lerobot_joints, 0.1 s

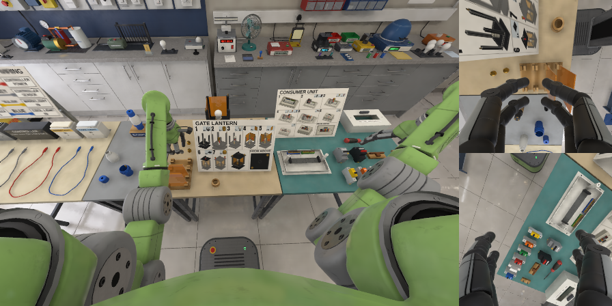R joints 52 25 80 9 63 -151 -20, 402 -605 318, 0 0 -100, 86 51 0, 126, tips 18 -74 147, 18 74 147, -18 74 147, -18 -74 147. L joints 2 -11 88 38 62 -150 56, 523 211 233, 3 0 -100, -100 7 -3, 20, tips 18 18 146, 18 -18 146, -18 -18 146, -18 18 147. Torso joints 847. Base. Head -2 56. Camera 106 -5 802, 55 -2 -83, -4 -100 0
{"right_j1.pos": 52.0, "right_j2.pos": 24.9, "right_j3.pos": 80.5, "right_j4.pos": 8.5, "right_j5.pos": 62.9, "right_j6.pos": -151.0, "right_j7.pos": -20.2, "right_grip.pos": 100, "right_thumb_x.pos": 18.4, "right_thumb_y.pos": -73.9, "right_thumb_z.pos": 146.7, "right_index_x.pos": 18.4, "right_index_y.pos": 73.7, "right_index_z.pos": 146.7, "right_middle_x.pos": -18.4, "right_middle_y.pos": 73.7, "right_middle_z.pos": 146.7, "right_ring_x.pos": -18.4, "right_ring_y.pos": -73.7, "right_ring_z.pos": 146.7, "left_j1.pos": 2.2, "left_j2.pos": -10.7, "left_j3.pos": 88.1, "left_j4.pos": 38.0, "left_j5.pos": 62.3, "left_j6.pos": -150.0, "left_j7.pos": 55.7, "left_grip.pos": 16, "left_thumb_x.pos": 18.3, "left_thumb_y.pos": 17.7, "left_thumb_z.pos": 146.1, "left_index_x.pos": 18.4, "left_index_y.pos": -18.0, "left_index_z.pos": 146.5, "left_middle_x.pos": -18.4, "left_middle_y.pos": -18.2, "left_middle_z.pos": 146.5, "left_ring_x.pos": -18.4, "left_ring_y.pos": 17.9, "left_ring_z.pos": 146.5, "t1.pos": 847.5, "forward.pos": 0.0, "left.pos": 0.0, "turn_left.pos": 0.0, "pan.pos": -2.4, "tilt.pos": 56.1}

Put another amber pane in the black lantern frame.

{"right_j1.pos": 52.0, "right_j2.pos": 24.7, "right_j3.pos": 80.7, "right_j4.pos": 8.6, "right_j5.pos": 62.9, "right_j6.pos": -151.0, "right_j7.pos": -20.2, "right_grip.pos": 100, "right_thumb_x.pos": 18.4, "right_thumb_y.pos": -73.8, "right_thumb_z.pos": 146.7, "right_index_x.pos": 18.4, "right_index_y.pos": 73.6, "right_index_z.pos": 146.7, "right_middle_x.pos": -18.4, "right_middle_y.pos": 73.6, "right_middle_z.pos": 146.7, "right_ring_x.pos": -18.4, "right_ring_y.pos": -73.6, "right_ring_z.pos": 146.7, "left_j1.pos": 6.8, "left_j2.pos": -20.9, "left_j3.pos": 88.8, "left_j4.pos": 45.9, "left_j5.pos": 60.2, "left_j6.pos": -147.7, "left_j7.pos": 52.2, "left_grip.pos": 16, "left_thumb_x.pos": 18.3, "left_thumb_y.pos": 17.7, "left_thumb_z.pos": 146.1, "left_index_x.pos": 18.4, "left_index_y.pos": -18.0, "left_index_z.pos": 146.4, "left_middle_x.pos": -18.4, "left_middle_y.pos": -18.2, "left_middle_z.pos": 146.4, "left_ring_x.pos": -18.4, "left_ring_y.pos": 17.7, "left_ring_z.pos": 146.5, "t1.pos": 847.5, "forward.pos": 0.2, "left.pos": 0.0, "turn_left.pos": 0.0, "pan.pos": -2.4, "tilt.pos": 56.1}
